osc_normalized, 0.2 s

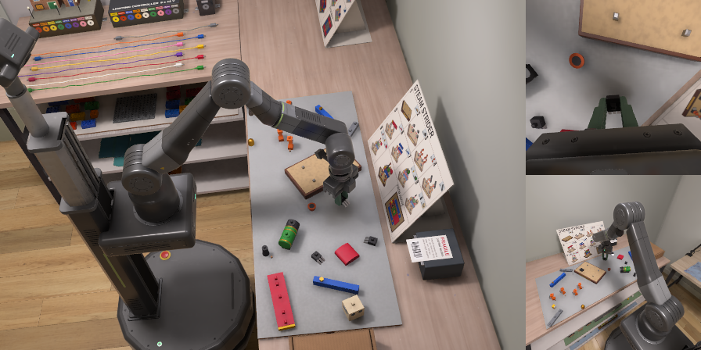R 649 -63 67, 0 0 -100, 74 67 0, 21. Base. Camera 524 -1143 1548, -6 63 -77, 99 -5 -12

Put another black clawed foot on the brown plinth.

[-0.144, 0.226, 0.044, 0.000, -0.003, 0.447, 1.00, 0.000, 0.000, 0.000]
